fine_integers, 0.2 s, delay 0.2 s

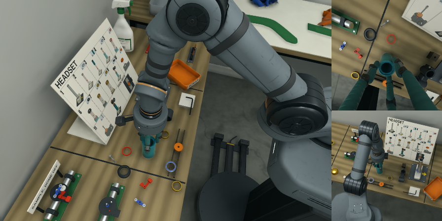R 498 137 82, 0 0 -100, 98 -20 0, 47. Base. Camera 341 475 792, 19 -56 -81, -90 -42 8
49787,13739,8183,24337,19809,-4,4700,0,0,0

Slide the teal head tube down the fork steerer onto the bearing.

49938,13316,10712,24326,19835,-10,4225,1,-6,-4
